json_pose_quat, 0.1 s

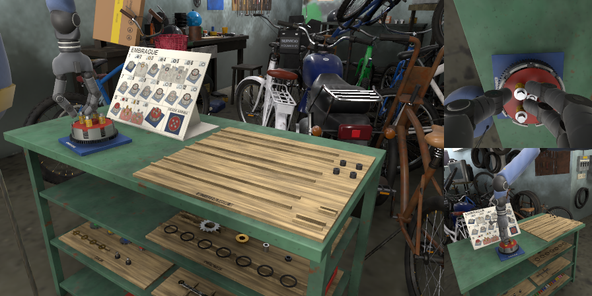R 733 185 111, 1 1 -100, 80 -60 0, 18, tips 0 -21 177, 15 20 178, -15 19 178. Base. Camera -170 -511 403, 90 24 -37, 25 -97 0
{"arm": {"position": [0.733, 0.185, 0.111], "rotation": [0.001, -0.893, -0.450, -0.006], "gripper": 0.018, "thumb": [0.000, -0.021, 0.177], "index": [0.015, 0.020, 0.178], "middle": [-0.015, 0.019, 0.178]}, "base": [0.000, 0.000, 0.000]}

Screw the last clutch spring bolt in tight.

{"arm": {"position": [0.734, 0.185, 0.112], "rotation": [0.001, -0.915, -0.402, -0.006]}}
